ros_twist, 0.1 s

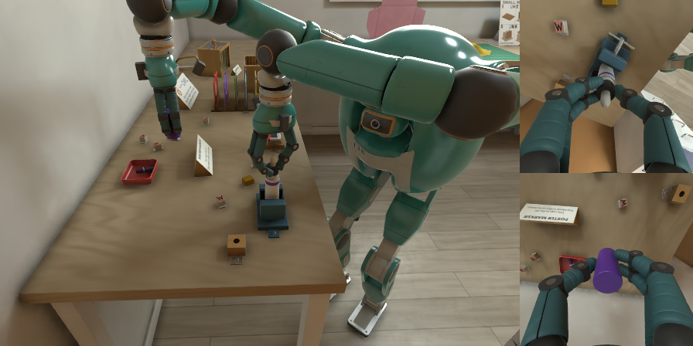R 589 -265 206, 0 0 -100, 49 87 0, 22, tips 0 -20 146, 12 18 146, -12 19 146. L 470 -74 135, 0 0 -100, -96 29 0, 12, tips 0 16 145, 12 -12 146, -12 -14 146. Base. Camera 867 296 501, -57 -59 -58, -72 69 0

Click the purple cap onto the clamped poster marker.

right_twist: {linear: {x: 0.000, y: 0.000, z: 0.000}, angular: {x: 0.00, y: 0.00, z: 0.00}}
right_gripper: {position: 0.007}
right_thumb: {thumb_x: 0.000, thumb_y: 0.000, thumb_z: 0.000}
right_index: {index_x: 0.000, index_y: 0.000, index_z: 0.000}
right_middle: {middle_x: 0.000, middle_y: 0.000, middle_z: 0.000}
left_twist: {linear: {x: 0.000, y: 0.000, z: 0.000}, angular: {x: -0.01, y: -0.02, z: -0.23}}
left_gripper: {position: 0.000}
left_thumb: {thumb_x: 0.000, thumb_y: 0.000, thumb_z: 0.000}
left_index: {index_x: 0.000, index_y: 0.000, index_z: 0.000}
left_middle: {middle_x: 0.000, middle_y: 0.000, middle_z: 0.000}
cmd_vel: {linear: {x: 0.000, y: 0.000}, angular: {z: 0.00}}
